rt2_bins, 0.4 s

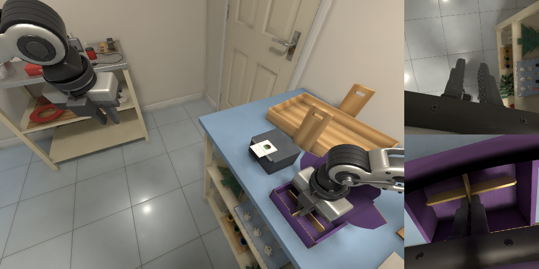R 337 -239 33, 0 0 -100, -87 -50 0, 2. L 412 260 245, 31 6 -95, 19 -98 0, 20. Base. Camera 121 9 512, 70 8 -71, 11 -99 0

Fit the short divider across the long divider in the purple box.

0 128 128 128 128 128 128 229 128 128 128 128 128 128 209 128 128 128
